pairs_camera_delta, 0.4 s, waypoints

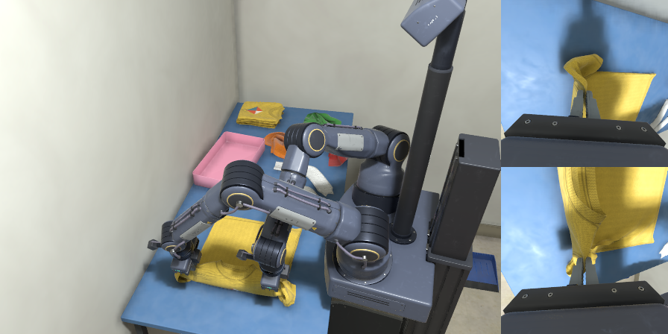R 75 340 1325, 12 54 83, 23 -83 51, 4. L -181 308 1387, 12 54 83, 23 -83 51, 5. Base. Camera 1159, -3 -80 -60

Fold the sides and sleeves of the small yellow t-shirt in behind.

R: position x=+9 y=-42 z=+6 rotation rx=-4.9 ry=-0.4 rz=+1.3 grip=-4 | L: position x=+9 y=-42 z=+6 rotation rx=-5.2 ry=-0.6 rz=+1.0 grip=+2 | base forward=+0 left=+0 turn_left=+0.0
